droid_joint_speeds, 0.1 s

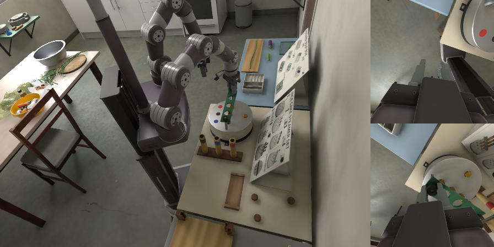R joints -42 42 24 72 -1 42 21, 412 123 198, 0 -1 -100, 36 -93 1, 27. L joints 27 7 35 122 1 16 -46, 291 306 228, 0 -1 -100, -32 -95 1, 36. Torso joints 828. Base. Camera 181 -862 1116, -6 67 -74, 97 -15 -21

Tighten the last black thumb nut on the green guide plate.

[0.00, -0.01, 0.01, 0.00, 0.01, -0.01, 2.20, 1.00, 0.00, 0.00, 0.00, 0.00, 0.00, 0.00, 0.00, 0.62, 0.000, 0.000, 0.000, 0.00]
